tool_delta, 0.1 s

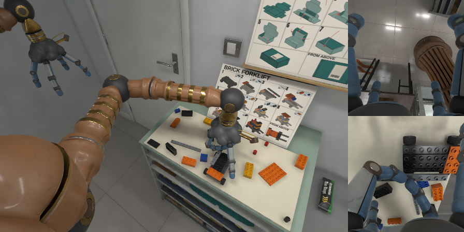R 150 672 436, -1 100 0, -99 -1 -14, 2, tips 0 -11 163, 127 0 172, 0 11 163, -121 0 174. L -550 413 689, 0 100 0, 96 0 29, 195, tips 0 110 179, 110 0 179, 0 -110 179, -110 0 179. Base. Camera 748, -6 71 70, 100 9 0

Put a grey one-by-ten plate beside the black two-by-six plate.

R500500505501501500498t500504497i500500500m500493496r500500500 L500500500 B500500500
